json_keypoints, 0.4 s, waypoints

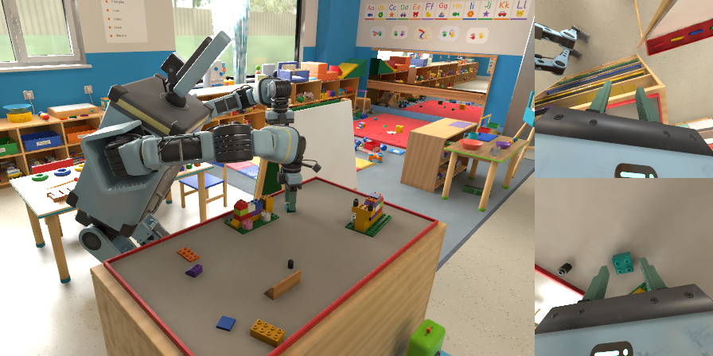R 529 -35 38, 0 0 -100, 31 -95 0, 54. L 450 292 165, 0 0 -100, 93 38 0, 42. Base. Camera 595 -1167 598, -12 92 -38, 99 14 2
{"right": {"points": [528.1, -34.9, 158.3, 517.3, 0.5, 38.2, 540.0, -70.4, 38.3]}, "left": {"points": [450.1, 292.2, 285.0, 479.4, 303.4, 165.1, 421.6, 279.8, 165.0]}, "base": [0.0, 0.0, 0.000]}

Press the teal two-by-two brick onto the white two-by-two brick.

{"right": {"points": [528.2, -35.0, 144.3, 517.3, 0.5, 24.2, 540.1, -70.4, 24.3]}, "left": {"points": [450.0, 292.2, 285.4, 478.7, 303.2, 165.3, 420.9, 279.6, 165.5]}, "base": [0.1, 0.2, 0.000]}
